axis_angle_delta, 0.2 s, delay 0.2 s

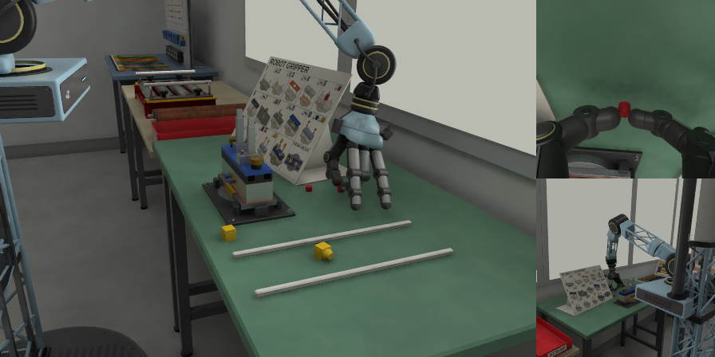R 744 -110 31, -24 -5 -97, 22 -98 0, 8, tips 0 -18 158, 30 122 159, 0 13 161, -30 102 174. Base. Camera 371 -1009 423, 20 91 -36, 98 -21 1

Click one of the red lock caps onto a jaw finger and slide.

position: 1.8 0.2 -0.9; rotation: 0.23 -0.97 0.01 21.2; gripper: 0.0; thumb: 0.0 1.1 -0.7; index: 0.0 0.0 0.0; middle: 0.0 -1.8 -1.1; ring: 0.0 0.1 -0.1
base: 0.0 0.0 0.0
